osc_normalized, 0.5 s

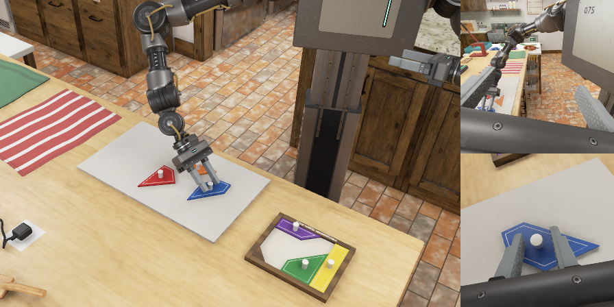R 495 -359 35, 41 63 -65, 84 -55 0, 36. L 366 99 435, -41 -91 -7, -88 41 -25, 110. Camera 1509 -152 1006, -76 -11 -64, -17 98 3

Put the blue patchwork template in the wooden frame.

[0.000, 0.000, 0.000, 0.000, 0.000, 0.000, 1.00, 0.000, 0.000, 0.000, 0.000, 0.000, 0.000, -1.00]
